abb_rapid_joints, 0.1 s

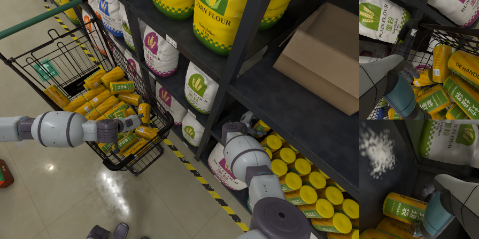R joints 84 34 -111 61 -2 -55 47, 917 -446 802, 32 -86 -40, 94 35 -1, 51, tips 21 19 153, 30 90 154, 6 89 154. L joints 54 45 -72 111 9 -73 26, 620 199 775, 18 54 -83, -84 52 16, 96, tips 21 0 153, 30 -116 155, 6 -117 154. Torso joints 528. Base. Camera 349 -226 1675, 42 19 -89, 44 -90 2
T_ROB_R: MoveAbsJ [84.2,33.9,-110.7,60.6,-2.3,-55.4,46.8], vmax, fine, tool0;
T_ROB_R: g_MoveTo 50.8;
T_ROB_R: Set_thumb [20.7,18.7,152.9];
T_ROB_R: Set_index [29.6,90.3,154.1];
T_ROB_R: Set_middle [6.0,89.5,154.1];
T_ROB_L: MoveAbsJ [54.2,45.4,-72.4,111.0,9.3,-73.3,25.8], vmax, fine, tool0;
T_ROB_L: g_MoveTo 96.1;
T_ROB_L: Set_thumb [21.1,0.2,153.4];
T_ROB_L: Set_index [29.7,-116.0,154.7];
T_ROB_L: Set_middle [6.1,-116.5,154.2];
Set_torso [528.3];
Set_base [0.0,0.0,0.0];

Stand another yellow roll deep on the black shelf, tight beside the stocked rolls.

T_ROB_R: MoveAbsJ [83.7,33.7,-110.9,57.7,-3.0,-52.3,46.9], vmax, fine, tool0;
T_ROB_R: g_MoveTo 35.9;
T_ROB_R: Set_thumb [21.3,41.7,148.9];
T_ROB_R: Set_index [29.2,76.4,151.2];
T_ROB_R: Set_middle [6.4,80.7,151.5];
T_ROB_L: MoveAbsJ [56.2,42.2,-73.3,103.6,13.1,-75.5,24.0], vmax, fine, tool0;
T_ROB_L: g_MoveTo 96.4;
T_ROB_L: Set_thumb [21.2,0.9,153.4];
T_ROB_L: Set_index [29.6,-116.3,154.7];
T_ROB_L: Set_middle [6.1,-116.7,154.2];
Set_torso [529.1];
Set_base [0.0,-0.1,0.0];
